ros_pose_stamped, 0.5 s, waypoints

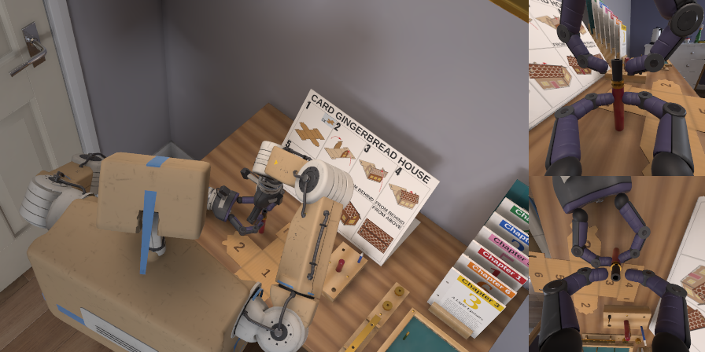R 398 -67 97, 0 1 -100, 98 -21 0, 22, tips 0 -20 129, 0 19 130. L 400 -73 65, 12 -99 -3, -99 -12 0, 9, tips 0 15 129, 0 -11 130. Base. Camera -429 -382 1628, 51 20 -84, 47 -88 8
right_pose: {position: {x: 0.3983, y: -0.0674, z: 0.0970}, orientation: {x: -0.778, y: -0.629, z: -0.004, w: 0.006}}
right_gripper: {position: 0.0215}
right_thumb: {thumb_x: 0.0000, thumb_y: -0.0196, thumb_z: 0.1295}
right_index: {index_x: 0.0000, index_y: 0.0185, index_z: 0.1302}
left_pose: {position: {x: 0.3996, y: -0.0731, z: 0.0646}, orientation: {x: 0.536, y: -0.477, z: 0.521, w: 0.462}}
left_gripper: {position: 0.0085}
left_thumb: {thumb_x: 0.0000, thumb_y: 0.0145, thumb_z: 0.1295}
left_index: {index_x: 0.0000, index_y: -0.0106, index_z: 0.1298}
base: {forward: 0.0000, left: 0.0000, turn_left: 0.000}

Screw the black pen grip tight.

right_pose: {position: {x: 0.3981, y: -0.0673, z: 0.0966}, orientation: {x: -0.775, y: -0.632, z: -0.003, w: 0.006}}
right_gripper: {position: 0.0115}
right_thumb: {thumb_x: 0.0000, thumb_y: -0.0136, thumb_z: 0.1295}
right_index: {index_x: 0.0000, index_y: 0.0145, index_z: 0.1302}
left_pose: {position: {x: 0.3996, y: -0.0729, z: 0.0634}, orientation: {x: 0.537, y: -0.477, z: 0.520, w: 0.462}}
left_gripper: {position: 0.0000}
left_thumb: {thumb_x: 0.0000, thumb_y: 0.0022, thumb_z: 0.1231}
left_index: {index_x: 0.0000, index_y: 0.0112, index_z: 0.1129}
base: {forward: 0.0001, left: 0.0001, turn_left: 0.000}
